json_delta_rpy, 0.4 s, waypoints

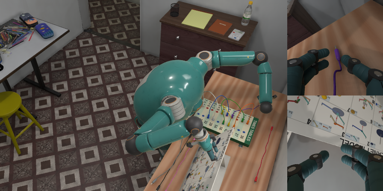R 369 -400 1079, 46 21 -86, -49 87 -5, 21, tips 0 -20 145, 12 18 146, -12 19 147. L 513 350 809, -5 84 -54, 84 -26 -47, 21, tips 0 20 146, 12 -18 147, -12 -19 146. Base. Camera 424 -1175 2193, -33 61 -72, 88 48 0

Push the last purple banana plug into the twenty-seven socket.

{"right": {"position": {"x": 0.0, "y": 0.1, "z": 0.3}, "thumb": {"thumb_x": 0.0, "thumb_y": 0.7, "thumb_z": -0.1}, "index": {"index_x": 0.0, "index_y": -0.1, "index_z": -0.2}, "middle": {"middle_x": 0.0, "middle_y": -0.1, "middle_z": 0.0}}, "left": {"position": {"x": -0.4, "y": 21.5, "z": -18.8}, "rotation": {"roll": -0.1, "pitch": 0.0, "yaw": -1.0}, "grip": 0.07, "thumb": {"thumb_x": 0.0, "thumb_y": -9.0, "thumb_z": -3.0}, "index": {"index_x": 0.0, "index_y": 7.5, "index_z": -1.9}, "middle": {"middle_x": 0.0, "middle_y": 5.7, "middle_z": -1.3}}, "base": {"forward": 0.0, "left": 0.1, "turn_left": 0.0}}
